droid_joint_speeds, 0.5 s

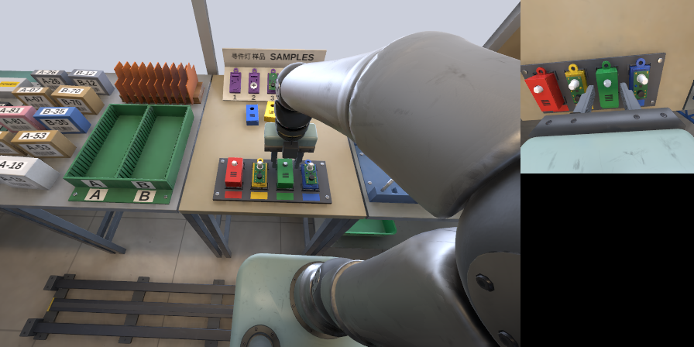R joints 18 -10 34 131 6 57 11, 329 103 60, 0 0 -100, 2 -100 0, 47. Torso joints 315. Camera 1 153 513, 54 3 -84, 5 -100 0

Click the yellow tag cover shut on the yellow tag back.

[-0.06, 0.61, 0.06, -0.65, -0.39, 0.15, 0.43, 0.57, 0.000]
